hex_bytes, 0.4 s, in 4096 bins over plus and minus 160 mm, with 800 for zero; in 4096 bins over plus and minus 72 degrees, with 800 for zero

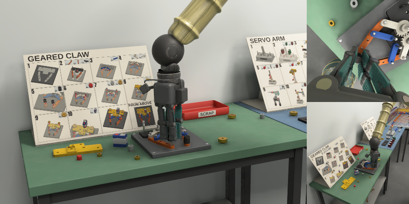R 34 368 1124, 0 100 0, 55 0 84, 13. Base. Camera 1188, -1 24 97, 100 4 0

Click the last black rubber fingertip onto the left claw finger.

7F27FA80D800800800F1C800800800
